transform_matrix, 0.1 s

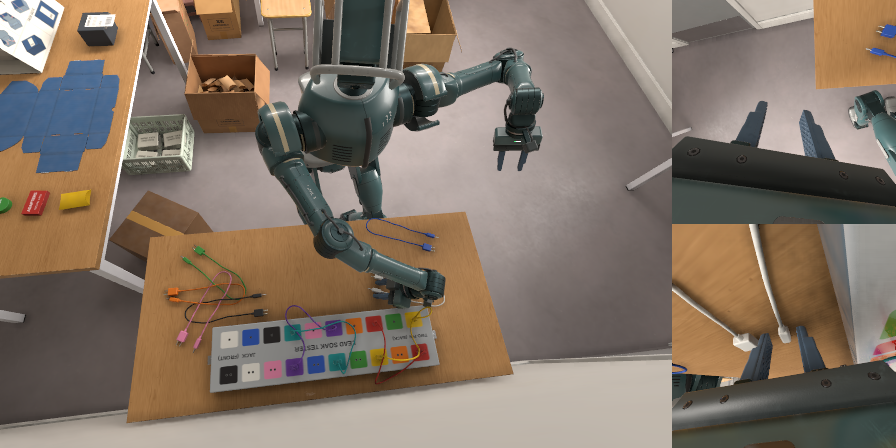R 472 -60 17, -32 -48 -82, 82 -57 1, 32. L 315 398 256, 35 13 -93, -52 -79 -31, 42. Base. Camera 621 -312 1045, -36 19 -91, 37 93 4
right matrix: 0.468 0.822 -0.324 0.472 0.671 -0.569 -0.476 -0.060 -0.576 0.005 -0.817 0.017; gripper: 0.032
left matrix: 0.777 -0.525 0.347 0.315 -0.594 -0.795 0.128 0.398 0.208 -0.305 -0.929 0.256; gripper: 0.042
base: 0.000 0.000 0.000

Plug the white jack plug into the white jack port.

right matrix: 0.463 0.823 -0.330 0.472 0.664 -0.568 -0.486 -0.060 -0.587 0.006 -0.809 0.012
left matrix: 0.777 -0.525 0.347 0.315 -0.594 -0.795 0.127 0.398 0.209 -0.305 -0.929 0.256
